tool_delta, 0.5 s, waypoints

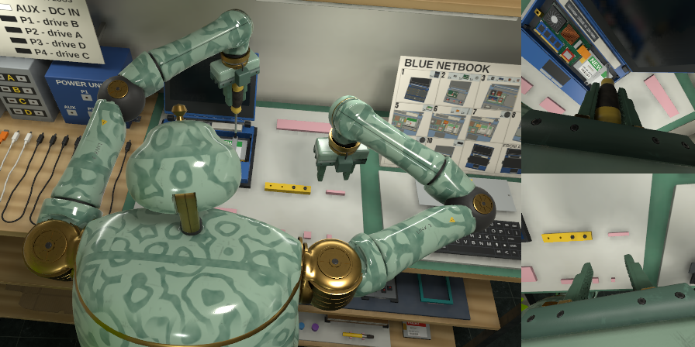R 200 871 650, -1 100 6, 100 1 9, 52. L -38 824 855, 0 100 0, 85 0 53, 29. Base. Camera 1842, 3 80 60, 100 -3 0

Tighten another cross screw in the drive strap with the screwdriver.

R500500500 L500499506500500510471 B500500500
